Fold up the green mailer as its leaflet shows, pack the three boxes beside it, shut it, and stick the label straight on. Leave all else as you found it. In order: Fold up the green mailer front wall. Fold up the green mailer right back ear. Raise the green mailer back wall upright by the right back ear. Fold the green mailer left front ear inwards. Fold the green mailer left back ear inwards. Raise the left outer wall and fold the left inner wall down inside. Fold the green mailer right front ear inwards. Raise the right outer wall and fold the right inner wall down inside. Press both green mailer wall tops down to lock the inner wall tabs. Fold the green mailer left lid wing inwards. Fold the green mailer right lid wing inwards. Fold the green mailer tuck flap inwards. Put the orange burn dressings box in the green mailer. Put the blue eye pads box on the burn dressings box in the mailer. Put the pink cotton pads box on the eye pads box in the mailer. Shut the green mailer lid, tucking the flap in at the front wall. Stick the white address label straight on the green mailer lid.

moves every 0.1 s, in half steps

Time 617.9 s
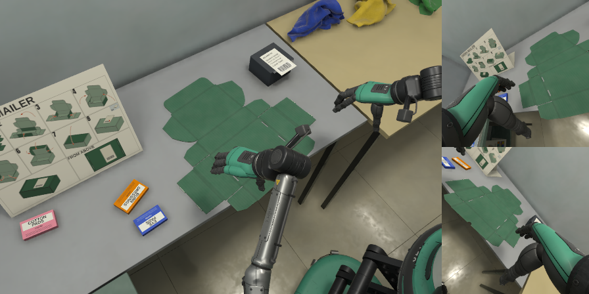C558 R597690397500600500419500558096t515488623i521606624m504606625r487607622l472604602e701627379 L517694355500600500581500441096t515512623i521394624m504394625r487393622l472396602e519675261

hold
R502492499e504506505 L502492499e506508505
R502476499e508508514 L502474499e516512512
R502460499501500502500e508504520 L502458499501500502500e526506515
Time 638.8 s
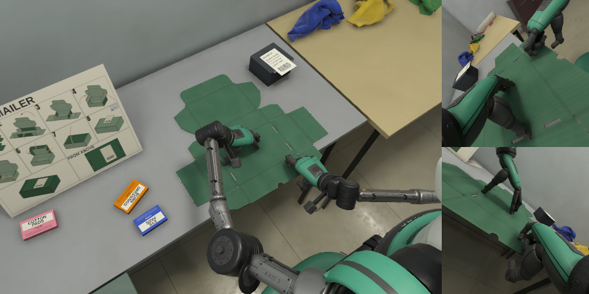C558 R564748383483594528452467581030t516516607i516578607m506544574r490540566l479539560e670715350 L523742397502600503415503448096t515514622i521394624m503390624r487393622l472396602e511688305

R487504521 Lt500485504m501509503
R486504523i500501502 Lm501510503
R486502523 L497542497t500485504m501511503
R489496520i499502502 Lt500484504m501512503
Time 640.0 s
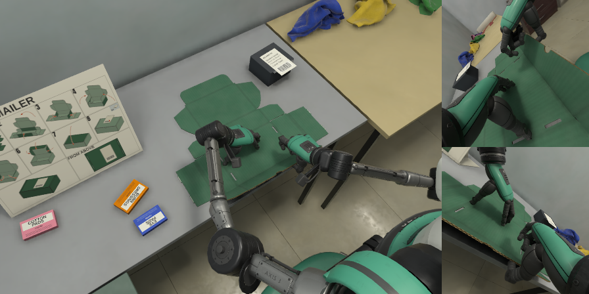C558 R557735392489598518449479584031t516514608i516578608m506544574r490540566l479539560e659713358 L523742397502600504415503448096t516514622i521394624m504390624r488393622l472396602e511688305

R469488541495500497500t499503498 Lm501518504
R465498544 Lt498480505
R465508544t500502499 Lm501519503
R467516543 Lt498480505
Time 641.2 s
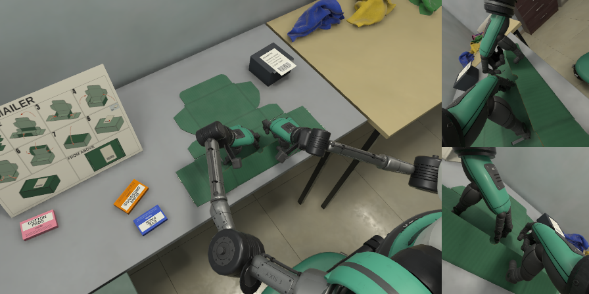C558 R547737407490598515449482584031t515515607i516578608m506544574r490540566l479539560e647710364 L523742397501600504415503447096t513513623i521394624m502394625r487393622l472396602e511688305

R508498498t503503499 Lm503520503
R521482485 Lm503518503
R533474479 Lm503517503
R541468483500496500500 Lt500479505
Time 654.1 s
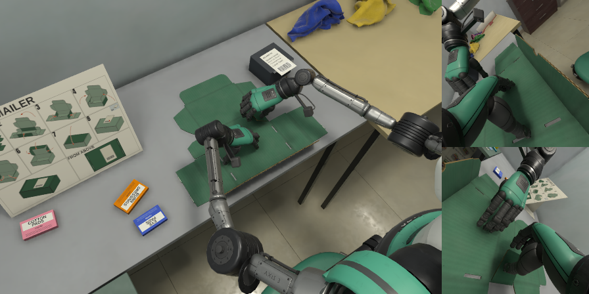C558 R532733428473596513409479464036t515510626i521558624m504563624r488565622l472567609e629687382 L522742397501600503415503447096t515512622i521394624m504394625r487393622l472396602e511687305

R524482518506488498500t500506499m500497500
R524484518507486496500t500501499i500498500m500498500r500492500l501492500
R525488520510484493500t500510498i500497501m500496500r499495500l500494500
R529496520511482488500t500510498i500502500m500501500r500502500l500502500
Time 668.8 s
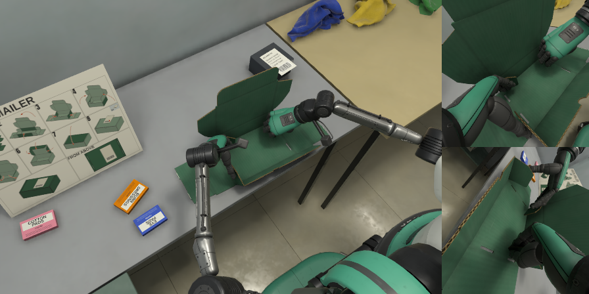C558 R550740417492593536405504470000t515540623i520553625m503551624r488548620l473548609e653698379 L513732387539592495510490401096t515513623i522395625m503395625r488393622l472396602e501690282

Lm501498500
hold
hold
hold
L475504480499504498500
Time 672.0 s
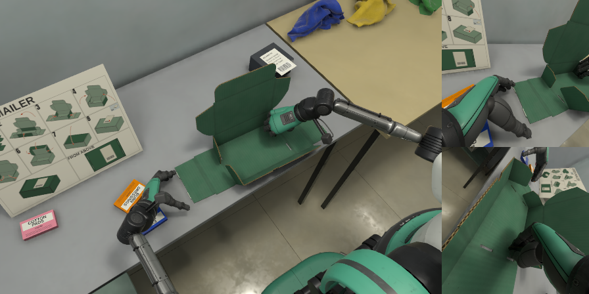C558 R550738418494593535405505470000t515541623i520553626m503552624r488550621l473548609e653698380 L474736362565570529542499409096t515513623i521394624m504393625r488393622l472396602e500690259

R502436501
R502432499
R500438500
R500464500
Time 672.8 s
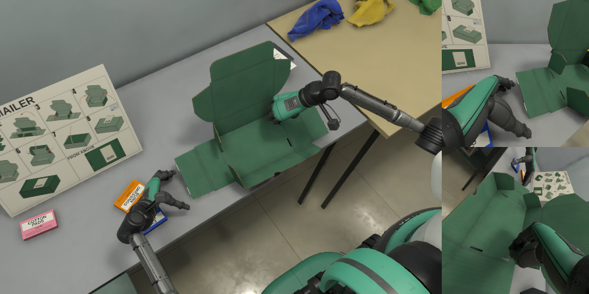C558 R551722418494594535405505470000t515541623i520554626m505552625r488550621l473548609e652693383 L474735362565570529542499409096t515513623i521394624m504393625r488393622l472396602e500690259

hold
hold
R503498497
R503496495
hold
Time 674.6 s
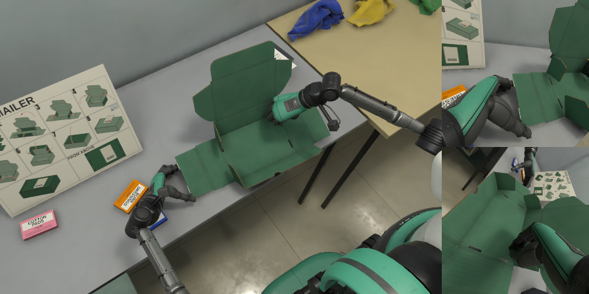C558 R551723418494594535405505470000t515541623i520554626m505551625r488549621l473549609e652694383 L478737369570564534545498411096t515513623i521394624m504393625r488393622l472396602e502693263

R498542499 L516498505506498492500
R496550499 L515496500506500492500
R496552499t504528486i499478490m500491495 L513496500504500493500
R496552499 L511494501502500493500
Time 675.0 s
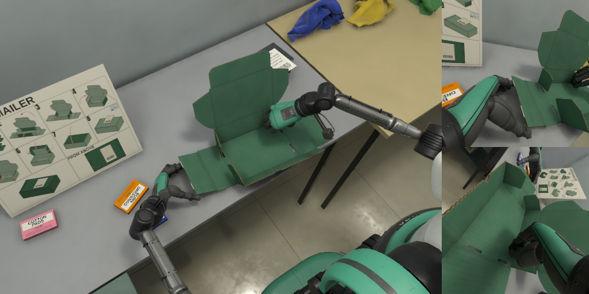C558 R550735418494594534405505470000t517541623i522555626m505551624r489547620l473549609e652697381 L481736370573557537546499411096t516513623i521394624m504393625r488393622l472396602e504695263

R496544501 L511492501
R501536502 L510492499502502499500
R502526501t501528486i497476488m500494496 L506496500
hold
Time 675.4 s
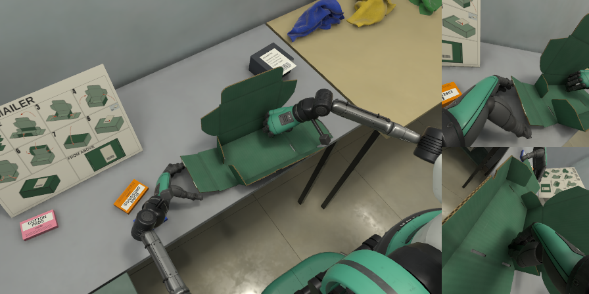C558 R549739417493593535405505470000t518542623i521555626m505549623r489546619l474549609e651698379 L483735369574556537545499411096t516513623i521394624m504393625r488393622l472396602e504695262

hold
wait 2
R504514505
R504518505t500527486m500495498r499501500 Li501501500
R504522505
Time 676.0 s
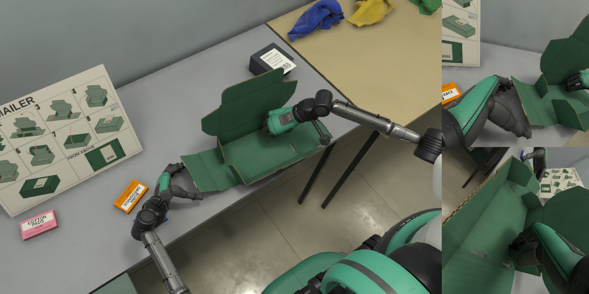C558 R549739417493593535405504470000t518542623i520555626m504549623r488546619l473549609e652698379 L483735369574556537545499411096t516513623i521394624m504393625r488393622l472396602e504695262

R504524505i500477489m500496498 Li501501500
Rt502529485i500478490m501495498 Li501502500
R504524507 Li501503501
Li501505502
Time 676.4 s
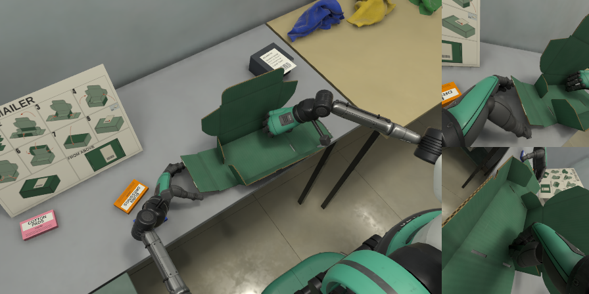C558 R549739417493593535405504470000t518542623i519555626m505549623r488547619l473549609e652698379 L483734369574556537545499411096t516513623i521395624m504393625r488393622l472396602e504695262

Li501506502
Li501507502
hold
R504526507 Li501505501
Li500505501
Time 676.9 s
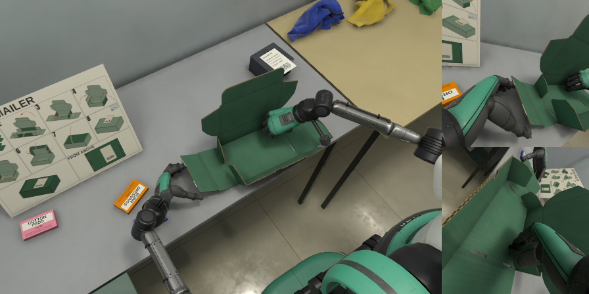C558 R549739417493593535405504470000t518542623i519555626m505549623r488547619l473549609e652698379 L483734369574556537545499411096t516513623i521401626m504393625r488393622l472396602e504695262

hold
Li500504501
hold
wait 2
L520492502498492513500
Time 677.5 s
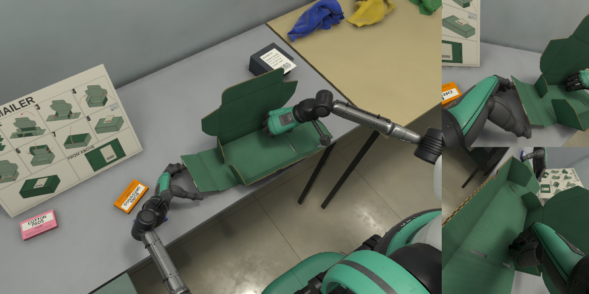C558 R549739417493593536405504470000t518542623i519555626m505549623r488547619l473549609e652698379 L483734369574556537545499411096t516513623i521405627m504393625r488393622l472396602e504695262

L542482502498486528500
L556478500499486532500
L554480500499486532500
L548486500500488534500
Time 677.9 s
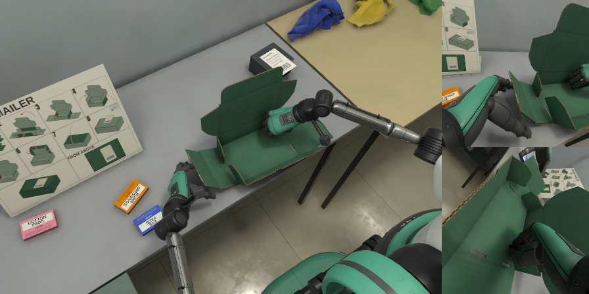C558 R549739417493593536405504470000t518542623i519556626m505549623r488547619l473549609e652698379 L492731368555571544554510417096t516513623i520405627m504393625r488393622l472396602e502688247

R504528505 L542490500502490533500i501501500
L539492498504490532500
L535494500504490532500
L531496499504490532500
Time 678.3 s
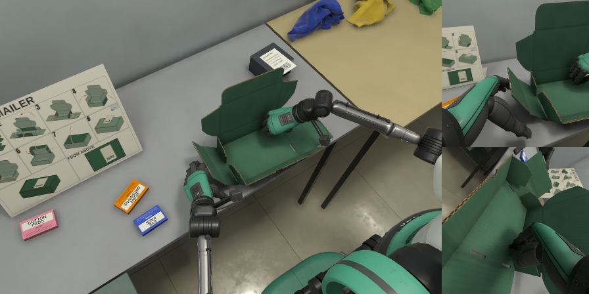C558 R549739417492593536405504470000t518542623i519556626m505549623r488547619l474549608e651698379 L500728367532581550556526422096t516513623i521405626m504393625r488393622l472396602e504687241

L527498498504488532500
L530500503502488529500
L534502508501486523500
L541502517498484515500i501501501
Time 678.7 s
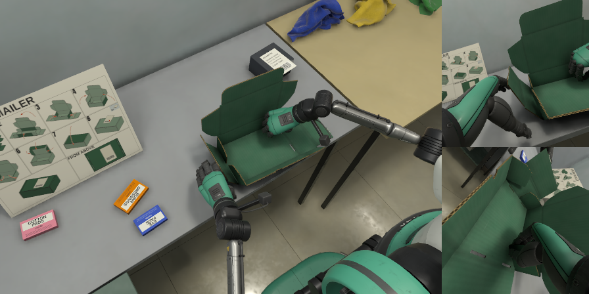C558 R549739417492593536405504470000t518542623i519556626m505549623r488547619l474549608e652698379 L507727367510584554556540428096t516513623i521405626m504393625r488393622l472396602e519701239

L544502522497482505500
L539500524498476501500
L530500524498470501500i500499499
L518498530498474499500i500498499
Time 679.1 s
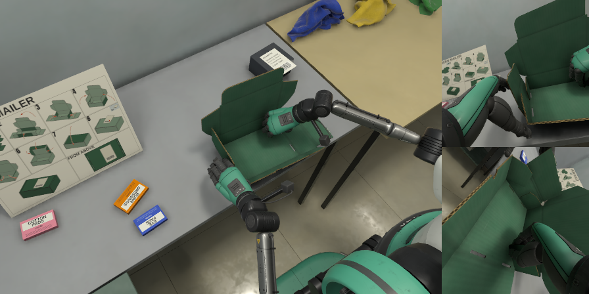C558 R549739417492593536405504470000t518542623i519556626m505549623r488547619l474549608e652698379 L515726371498584555567542439096t516513623i521404627m504393625r488393622l472396602e537714246

L507498538498482499500
L496498543i501500500
L493498546498502501500e486504542
R506528505 L497502537500516500500t500499501i501501501e462492520
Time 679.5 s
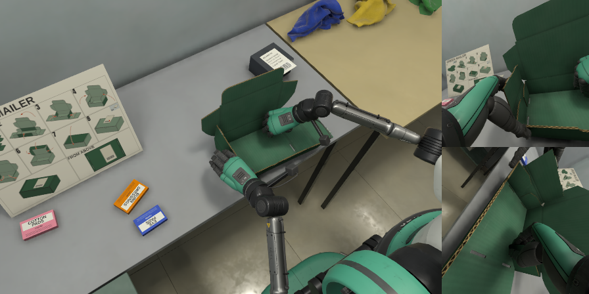C558 R549739417492593536405504470000t518542623i519556626m505549623r488547619l474549608e651698379 L515725378494584554572541444096t515514622i521404626m504393625r488393622l472396602e540718257

L504504526500528500500e445480498
L508504520499534498500t501497501
L510506520499536498500i501498499
L518510524500538500500t502496501i502496498
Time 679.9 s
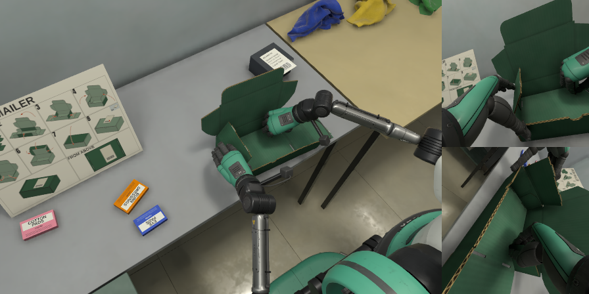C558 R549739417492593536405504470000t518542623i519556626m505549623r488547619l474549608e652698379 L517725382505584554559541431096t514514622i519404627m504393625r488393622l472396602e528712256

R506530505 L522512525500536500500i504496498
L516512518499522498500t502496501
L507510510498508499500t502496502i504501501
Lt502496502i503503502
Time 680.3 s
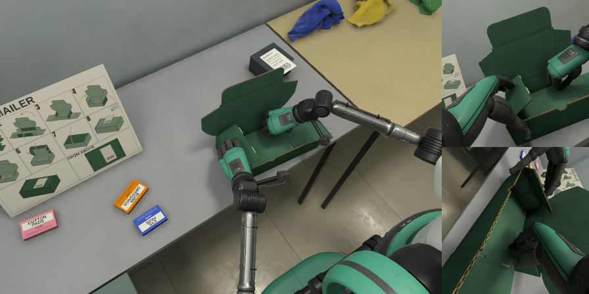C558 R549739417492593536405504470000t518542623i519556626m505549623r488547619l474549608e651698379 L520726385515584552545541421096t515513622i521398624m504393625r488393622l472396602e520708256

L502506506i502505502
Li501506501
Lt501499500i501507501
Li500508502
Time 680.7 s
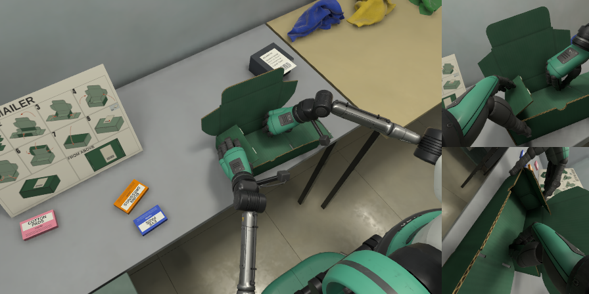C558 R549739417492593536405504470000t518542623i519556626m505549623r488547619l474549608e652698379 L521726385515584552544541421096t516511623i522400625m504393625r488393622l472396602e520708256

Lt500499500i500508502
Lt499500500i500509502
Li500508502
hold
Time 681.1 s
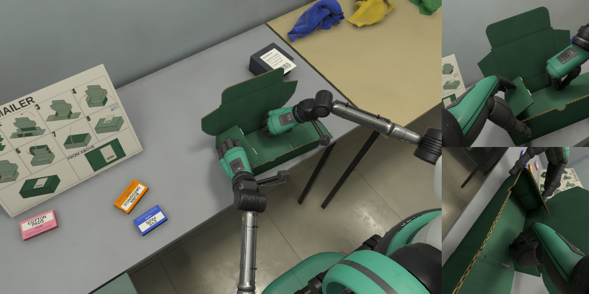C558 R549739417492593536405504470000t518542623i519556626m505549623r488547619l474549608e652698379 L521726385515584552544541420096t515511623i521403627m504393625r488393622l472396602e520708257

Lt500501500i500505501
L500502506494504500500t500491501m500505500r500504500l500503502
L501496510480508502500t500485501i500507499m500511500r500510500l500507504
L502492512470510505500t500492501m500513500r500512500l500509504
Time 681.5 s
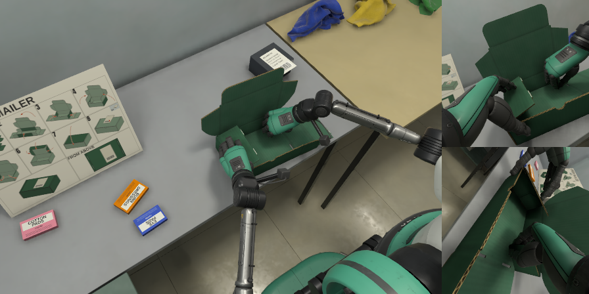C558 R549739417492593536405504470000t518542623i519556626m505549623r488547619l474549608e651698379 L521726385516587546542536417090t515507624i521405627m504399625r488399622l472399604e517706259

L500488513466512506500t500500501i500507499m500513500r500512500l500510504
L502490514464514505500i500508499m500513500r500512500l500508503
L504494513464514505500i500503499r500505500l500507502
L504496511468516506500i500503500m501505501r500504500
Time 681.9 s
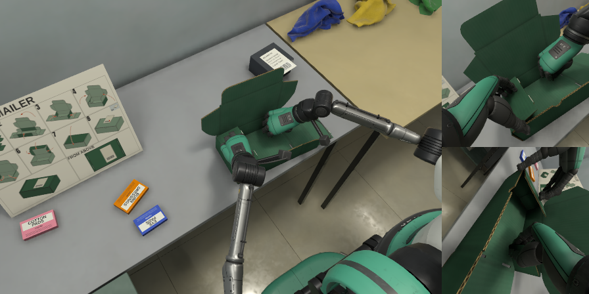C558 R549739417492593536405504470000t518542623i519556626m505549623r488547619l474549608e651698379 L522723386514597522532516407080t515507625i521414625m503410625r488413622l472411609e510701271

L502498512472518504500t500501500m501505501
L500498513475520506500t500490502i500507500m501502500r500502500
L499500511477524507500t500475503i500513499m501505500
L499502509481528506500t501462501i499519498m500509499
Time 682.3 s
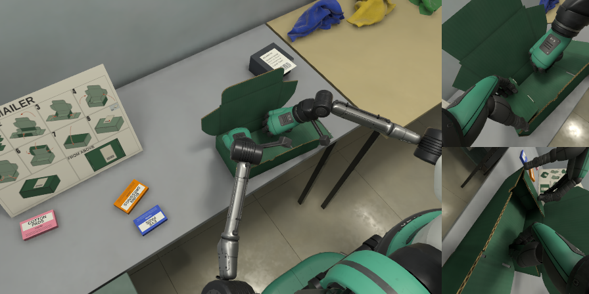C558 R549739417492593536405504470000t518542623i519556626m505549623r488547619l474549608e651698379 L523722387510599502517500401064t515496627i521421625m504414625r488415622l472413609e507696282

L495502510485530505500t501468497m500509499
L492502509487532506500t502480495m500509499
L491504505490534507500t499506498i501495502m500509502r500513500l500513500
L492504500491534505500t499518500i501488502m500502502r500508500l500508500
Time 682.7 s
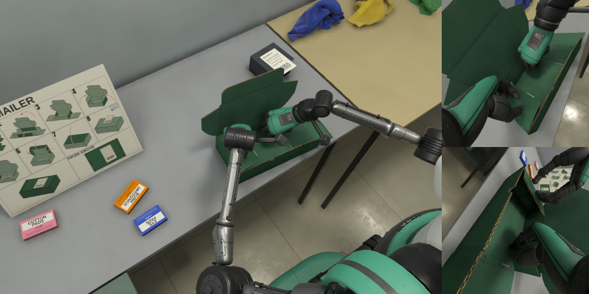C558 R549739417492593536405503470000t518542623i519556626m505549623r488547619l474549608e651698379 L522722387504599490493491401022t516467624i520434624m504426624r488418622l472417609e505692288

L490504501495534504500t499522501i501481501m500493502r500499500l500498500
L490504503497534503500t500516500i500480500m500488501r500492500l501493500
L489504504497536503500i500483500m500490500
L489504505497536503500i500489500m500493500l500497500
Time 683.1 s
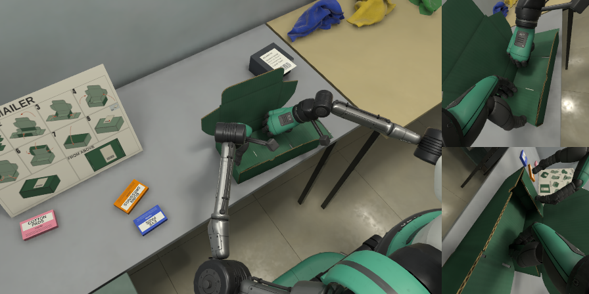C558 R549739417492593536405504470000t518542623i519556626m505549623r488547619l474549608e651698379 L520722387498599487471487405057t515489625i521415625m504419626r488417622l473416609e504690290

L489506505499536502500t500501500i500494499m500495499
L489506505498536501500i500498499
L489506504499536498500i500501500
L489506505499536498500i500503500m500499500
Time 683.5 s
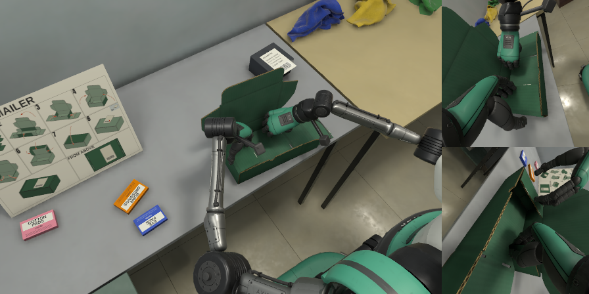C558 R549739417492593536405503470000t518542623i519556626m505549623r488547619l474549608e651698379 L518722387494599488443487419065t515491624i521408624m504413625r488416622l473413609e504688294

L489506505502536499500i501505501m500500501
L489506505502536499500i501505501m500501501
L490506507499536498500i500505501
L490506509499536498500m501501500
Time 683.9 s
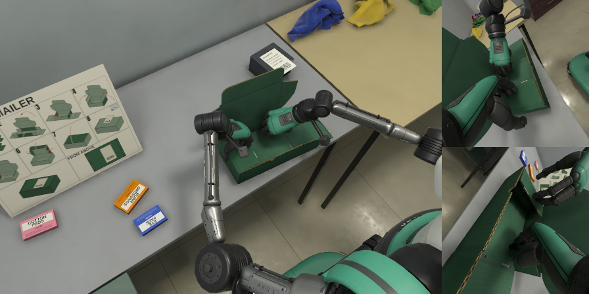C558 R549739417492593536405504470000t518542623i519556626m505549623r488547619l474549608e651698379 L516722388492599492423488437062t515491624i521414625m503414625r488416622l473413609e505686298

L488506510502536499500m501501500
L492506507502530499500i500501500
L493506504500516500500m500501500
L495504506498506501500i500502500
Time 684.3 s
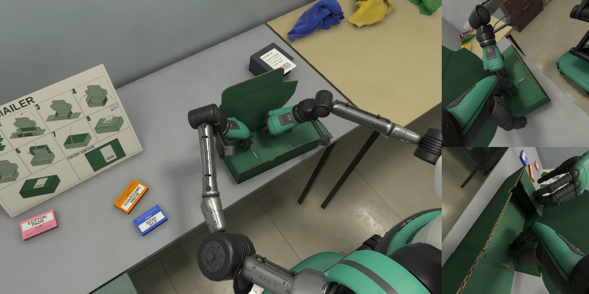C558 R549739417492593536405503470000t518542623i519556626m505549623r488547619l474549608e651698379 L515723389491600495411490455061t515491624i521414626m504415625r488416622l473413609e506683302

Li500503500
L497506503
L497506503
L497512505499500498500t500496500i500504500m500504500r500504500l500504500
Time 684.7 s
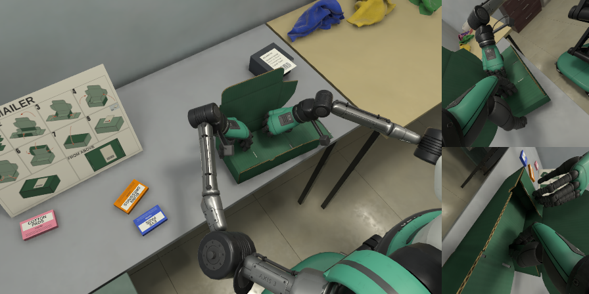C558 R549739417492593536405503470000t518542623i519556626m505549623r488547619l474549608e651698379 L515723389491599495411490455060t515491624i521415625m504416625r488416622l473413609e506683303

L500526506502506493500t500490500i500509500m500510500r500510500l500509500
L500538508505510490500t500488500i500512500m500512500r500512500l500511500
L499540509503508491500t500498500i500501500m500501500r500504500l500504500
L495538506502504493500t501488498i500506499m500504499r500503500l500504500
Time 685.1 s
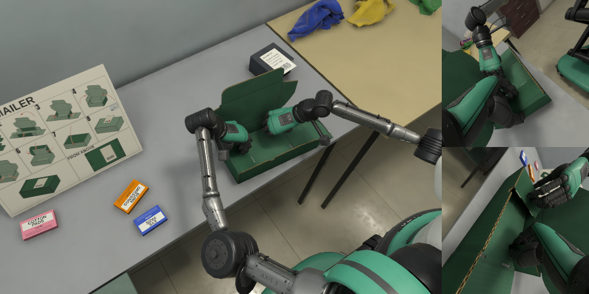C558 R549739417492593536405503470000t518542623i519556626m505549623r488547619l474549608e651698379 L515728390497600498408496460042t515482625i521425626m504425625r488426622l473423610e508685304

L497538503501502498500t502476494i500511498m500505499
L497538503t503466489i500518496m500510498r500503500l500503500
L497538503t502471490
L499540504t502475492i499513497m500506499r500505500l500505500
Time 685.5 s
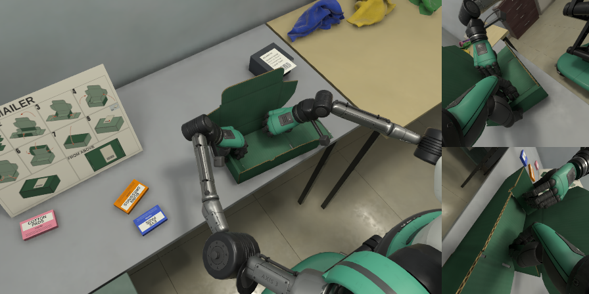C558 R549739417492593536405504470000t518542623i519556626m505549623r488547619l474549608e651698379 L513734389498600498408497461021t516470622i521434624m504433623r488429622l473426610e509686304

L501540504t501486497i499506499m500502501
L501536504t500493499i500498501m500498501
L504526505t500500501i500494502m500496502
Lt499503501i500494501m500496501
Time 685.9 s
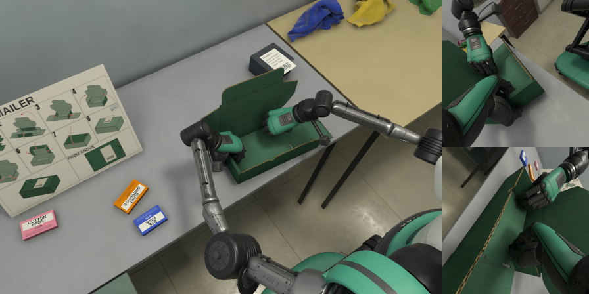C558 R549739417492593536405504470000t518542623i519556626m505549623r488547619l474549608e652698379 L513739388498600498408497461019t516468622i521435624m504432624r488433622l473431610e510688304

Lt499505502i500496501m500497501
Lt499504501i500497500
Lt500501500i500501500m500502500r500503500l500503500
Lt500495499i500504500m500503500
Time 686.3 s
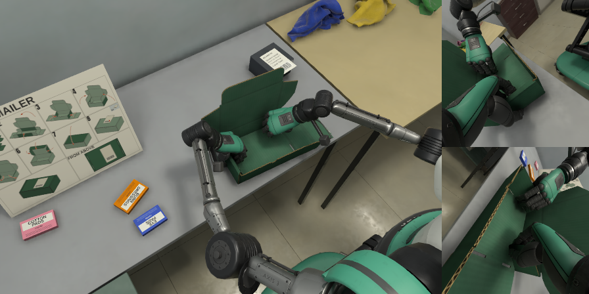C558 R549739417492593536405503470000t518542623i519556626m505549623r488547619l474549608e652698379 L514740389498600498408498461028t515473624i521431624m504430625r488433622l473431610e510688304

L497504503t501483496i500510499m500506499
L494504502t503472490i500515496m500508497
L494502502t503471488i500515495m500507497
L499500502t503473488i499514495m500507498r500501500l500502500
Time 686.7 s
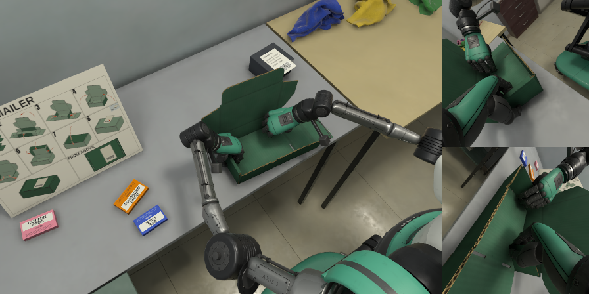C558 R549739417492593536405504470000t518542623i519555626m505549623r488547619l474549608e652698379 L512741388498600498408497461009t515463621i521439623m504439622r488436622l473433610e510688303

L501500504t503477490i499513496r500503500l500504500
L502498506t504478491i500513496m500505500r500504500l500504500
L501498504t504477490i500513495m500505499r500504500l500504500
Li499515495m500506499r500504500l500503500
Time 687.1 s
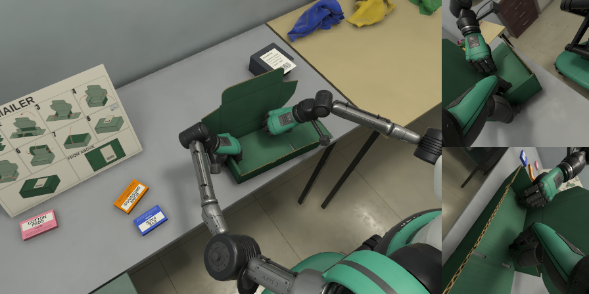C558 R549739417492593536405504470000t518542623i519556626m505549623r488547619l474549608e652698379 L512741387498600498408497461004t515460621i521441624m504441623r488440622l473438610e510688303

L499500502t504476489i499516494m500507498r500504500l500503500
Lt504475489l500503500
Lt504475488i500517493m501508497r500506498
Lt504474488l500502500
hold
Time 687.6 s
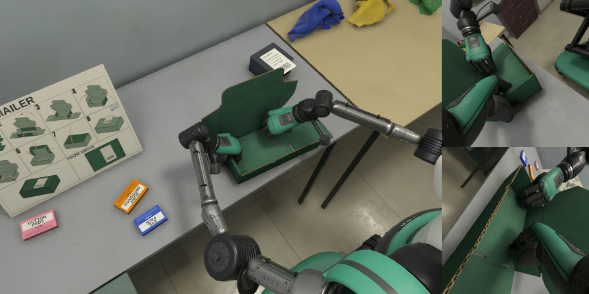C558 R549739417492593536405504470000t518542623i519556626m505549623r488547619l474549608e652698379 L512740387498600498408498461004t515460622i521441624m505442624r487443622l473443610e509688303

hold
L499504502
L499508502
L499514502m500509496r501505498
L498520501
L496524501
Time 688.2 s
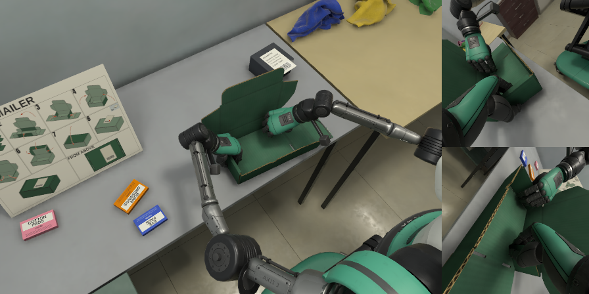C558 R549739417492593536405504470000t518542623i519556626m505549623r488547619l474549608e651698379 L512741387498600499408498461003t515460622i521442624m505442624r487443622l473443610e510688303

L496528501
L496530501t504473486i499516494m500507498
hold
hold
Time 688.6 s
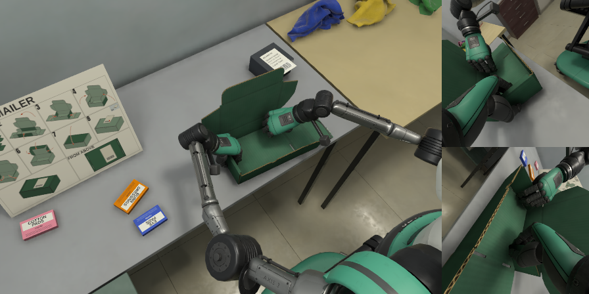C558 R549739417492593536405503470000t518542623i519556626m505549623r488547619l474549608e651698379 L512741388498600500408498461003t516460622i522442624m504442624r488444622l473443610e510688303

R506528505t501519491i501485494m500497498 L498532501
R506524505t500505499i500496499m500499500 L498534501
R504522505t500499500i500501500m500501500r500501500l500501500
R504518505t500499500m500501500r500502500l500502500
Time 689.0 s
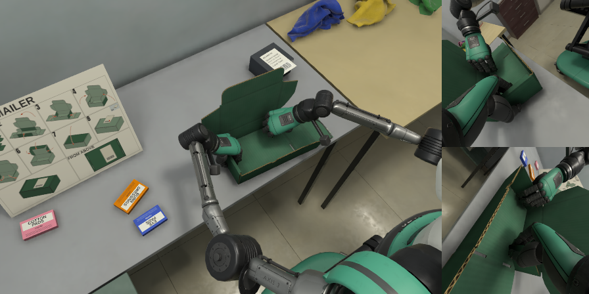C558 R549739417492593536405504470000t518541623i519556626m505550624r488547619l474550608e651698379 L512741388499600500408499461003t516460622i522442624m504443624r488444622l473443610e510688303

R504510505t500499500i500502500m500502500r500503500l500503500
R505498503t500498500i500503500m500502500r500503500l500503500
R510478499t499493500i500508499m500509500r500508501l500506500
R511454495t498484500i501512499m500513500r500513501l499512501
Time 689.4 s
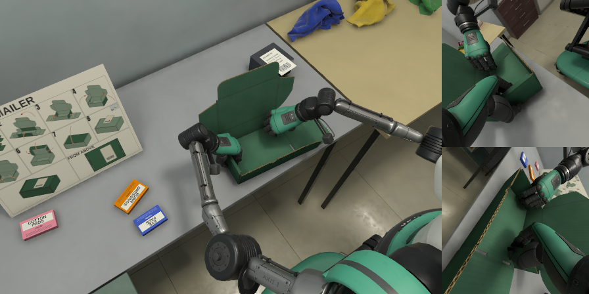C558 R551737417494593535405505470006t518537623i519561626m505554624r488552620l474554608e653698379 L512741388499600499408499461003t516460622i523442624m504443624r488444622l473443610e510688303

R512438492t498482500i502514499m500517501r500517502l499517501
R516436491498502499500t498482501i502515500m500518502r500519502l499519501
R519444488496506499500t499483501i501515500m500519501r500520501l498520500
R525456486492512500500t500489500r500515500l500514500
